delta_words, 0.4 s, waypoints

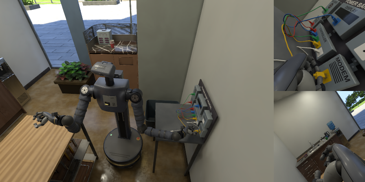R -699 692 558, -86 16 -48, -51 -23 83, 17, tips 17 24 106, 17 69 107, 6 43 74, -10 41 66, -21 39 60. L 501 1058 715, 97 17 -16, -13 -17 -98, 4, tips 17 -33 106, 18 -59 109, 7 -45 62, -10 -42 56, -22 -42 51. Base. Camera 1142, -2 63 78, 100 3 0

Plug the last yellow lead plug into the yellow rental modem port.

R right 0 open 1t499501500i499500500m500500500r500500500l500500500 L right 5 up 3 near 1 tipaway 1 ccw 1 close 4t502486493i504517490m500501501r500500501l500500500 B500500500
